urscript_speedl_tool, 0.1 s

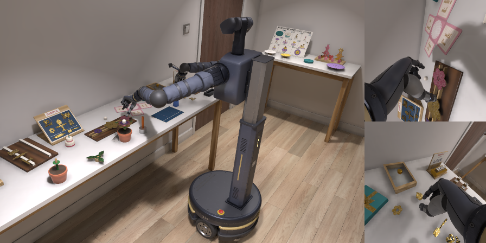R -19 908 2181, -32 95 1, 8 2 100, 5, tips 15 33 124, 16 61 126, 6 44 75, -10 40 66, -21 39 59. L -329 932 1776, -52 83 -20, 38 2 -92, 59, tips 15 4 125, 15 -97 125, 6 -44 74, -10 -40 66, -21 -39 60. Base. Camera 1005, 2 49 87, 100 -4 0

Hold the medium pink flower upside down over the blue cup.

speedl(in_tool([0.000, 0.000, 0.000, 0.00, 0.00, 0.00]), a=5) # right
rq_move(243) # right
set_thumb([0.000, 0.000, 0.000]) # right
set_index([0.000, 0.000, 0.000]) # right
set_middle([0.000, 0.000, 0.000]) # right
set_ring([0.000, 0.000, 0.000]) # right
set_little([0.000, 0.000, 0.000]) # right
speedl(in_tool([0.000, 0.000, 0.000, 0.00, 0.00, 0.00]), a=5) # left
rq_move(97) # left
set_thumb([0.000, 0.000, 0.000]) # left
set_index([0.000, 0.000, 0.000]) # left
set_middle([0.000, 0.000, 0.000]) # left
set_ring([0.000, 0.000, 0.000]) # left
set_little([0.000, 0.000, 0.000]) # left
set_base([0.000, 0.000, 0.00])
